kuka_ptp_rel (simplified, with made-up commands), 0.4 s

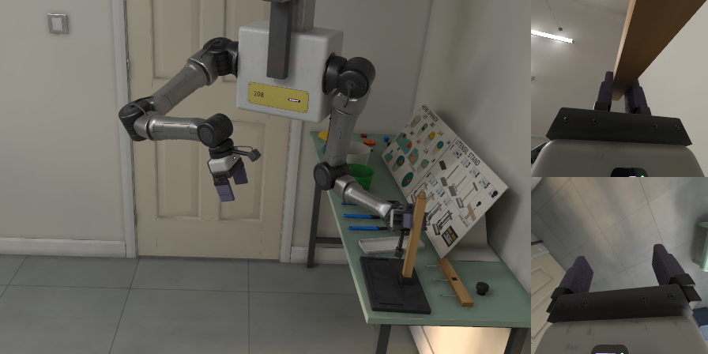R joints 65 20 -73 104 -103 85 -16, 454 29 263, -8 32 -94, 99 9 -5, 94. L joints -13 -13 56 111 131 -40 -118, 296 511 210, 84 34 43, -37 93 0, 21. Torso joints 437. Base. Camera 1691 609 932, -84 -33 -42, -39 92 6

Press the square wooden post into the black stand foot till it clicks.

L: PTP_REL {A1 0.42, A2 -0.26, A3 0.45, A4 -1.05, A5 0.20, A6 -1.06, A7 -0.69}
L: GRIP(0.0)
